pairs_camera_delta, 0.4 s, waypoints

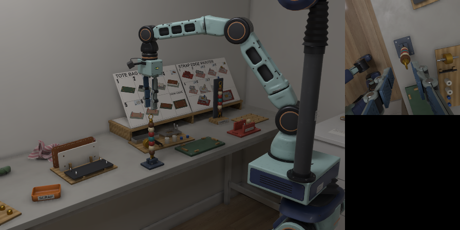R -90 -49 1479, 0 96 30, -62 -23 75, 36. Base. Camera 677, -1 -95 -30

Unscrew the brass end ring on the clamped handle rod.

position x=-1 y=+44 z=+23 rotation rx=-0.3 ry=-0.4 rz=-0.3
